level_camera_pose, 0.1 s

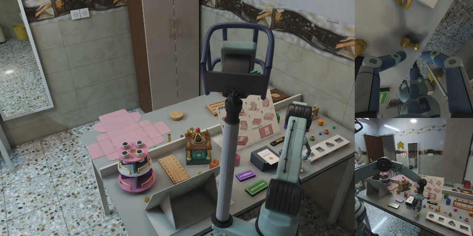R 636 1188 1321, 14 94 -31, 39 -34 -85, 32, tips 0 -24 147, 21 12 147, -21 12 147. Base. Camera 1271, -2 56 83, 100 4 0
R659797580514594469539466415032t500500500i500500500m500500500 B500500500

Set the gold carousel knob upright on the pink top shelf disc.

R659802580514594468540466415032
